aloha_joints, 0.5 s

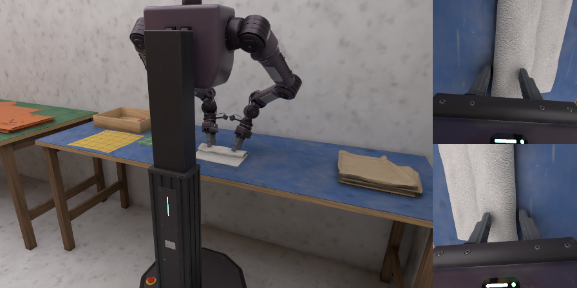R joints 45 22 -75 65 -78 -11 37, 368 -66 28, -37 24 -90, 92 0 -38, 47. L joints 47 22 -79 65 -76 -7 38, 370 71 27, -38 -24 -90, -92 0 39, 47. Torso joints 879. Base. Camera -960 -540 576, 86 38 -35, 40 -92 0
[0.828, 0.387, -1.372, 1.134, -1.332, -0.128, 0.663, 0.43, 0.788, 0.380, -1.302, 1.137, -1.356, -0.184, 0.653, 0.42, 0.879, 0.000, 0.000, 0.000]

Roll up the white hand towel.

[0.846, 0.411, -1.414, 1.185, -1.312, -0.102, 0.706, 0.38, 0.824, 0.407, -1.383, 1.193, -1.319, -0.132, 0.705, 0.34, 0.879, 0.000, 0.000, 0.000]
